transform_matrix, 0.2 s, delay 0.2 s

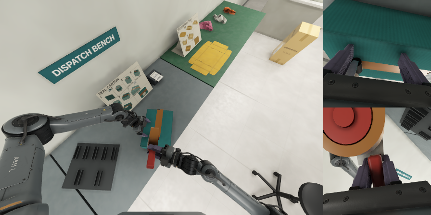R 273 59 301, 34 92 -22, -72 9 -69, 26. L 426 104 151, -5 -42 -91, 99 -13 0, 94. Base. Head 0 64. Camera 222 0 916, 44 0 -90, 0 -100 0
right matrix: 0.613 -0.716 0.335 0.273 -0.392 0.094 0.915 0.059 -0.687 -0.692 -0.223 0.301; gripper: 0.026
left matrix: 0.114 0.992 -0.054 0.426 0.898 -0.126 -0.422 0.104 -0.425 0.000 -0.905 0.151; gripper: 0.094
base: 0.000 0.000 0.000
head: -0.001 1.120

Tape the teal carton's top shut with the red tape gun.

right matrix: 0.751 -0.541 0.377 0.164 -0.408 0.068 0.910 0.073 -0.518 -0.838 -0.170 0.265; gripper: 0.000
left matrix: 0.109 0.993 -0.051 0.425 0.900 -0.121 -0.419 0.104 -0.422 0.000 -0.907 0.145
